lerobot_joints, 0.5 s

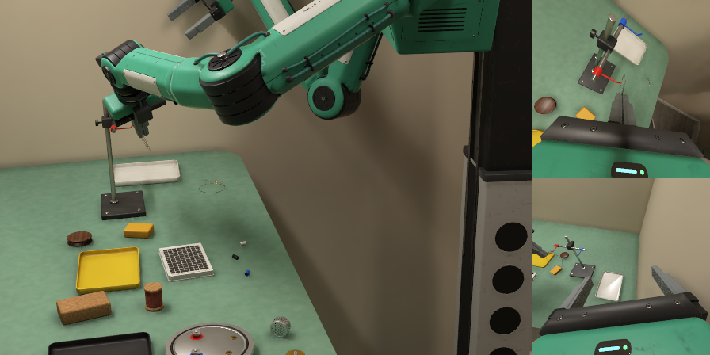R joints 16 0 36 127 34 -99 131, 547 -399 1201, 80 22 -55, 39 -90 20, 110. L joints 62 21 -79 81 -93 58 -11, 619 -52 1052, -2 -59 -81, -88 -38 29, 0. Torso joints 870. Camera 403 1699 1610, -2 -93 -36, -100 3 -3
{"right_j1.pos": 15.9, "right_j2.pos": 0.3, "right_j3.pos": 36.4, "right_j4.pos": 127.2, "right_j5.pos": 34.0, "right_j6.pos": -99.2, "right_j7.pos": 130.8, "right_grip.pos": 100, "left_j1.pos": 61.9, "left_j2.pos": 20.8, "left_j3.pos": -78.5, "left_j4.pos": 80.7, "left_j5.pos": -93.4, "left_j6.pos": 57.6, "left_j7.pos": -11.0, "left_grip.pos": 0, "t1.pos": 870.0}

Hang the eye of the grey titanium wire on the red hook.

{"right_j1.pos": 15.9, "right_j2.pos": 0.3, "right_j3.pos": 36.4, "right_j4.pos": 127.2, "right_j5.pos": 34.0, "right_j6.pos": -99.2, "right_j7.pos": 130.8, "right_grip.pos": 100, "left_j1.pos": 61.2, "left_j2.pos": 19.6, "left_j3.pos": -78.5, "left_j4.pos": 77.3, "left_j5.pos": -92.7, "left_j6.pos": 57.1, "left_j7.pos": -13.8, "left_grip.pos": 0, "t1.pos": 870.0}
